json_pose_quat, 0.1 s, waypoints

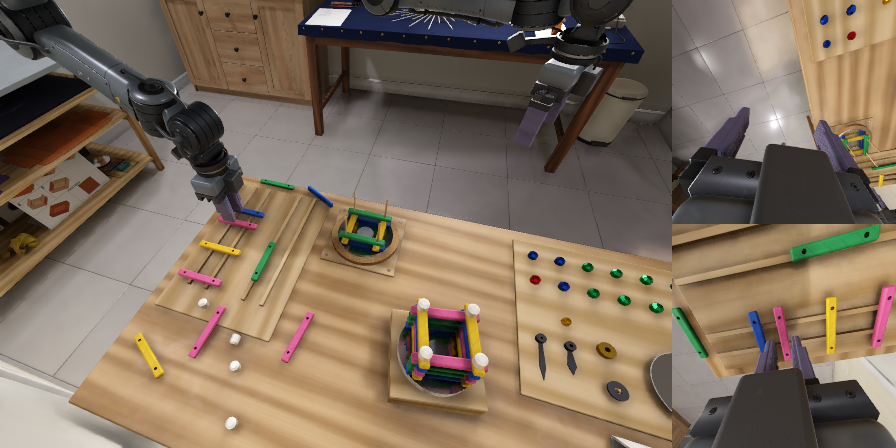R 198 -199 60, 0 0 -100, 46 -89 0, 23. L 594 269 220, 0 0 -100, 0 -100 0, 94. Base. Camera 705 -351 556, -48 44 -76, 70 71 -3
{"right": {"position": [0.198, -0.199, 0.060], "rotation": [0.001, -0.971, -0.239, -0.001], "gripper": 0.023}, "left": {"position": [0.594, 0.269, 0.220], "rotation": [0.000, -1.000, 0.000, 0.000], "gripper": 0.094}, "base": [0.000, 0.000, 0.000]}

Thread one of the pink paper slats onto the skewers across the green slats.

{"right": {"position": [0.197, -0.198, 0.029], "rotation": [0.001, -0.971, -0.238, -0.001]}, "left": {"position": [0.593, 0.270, 0.219]}}
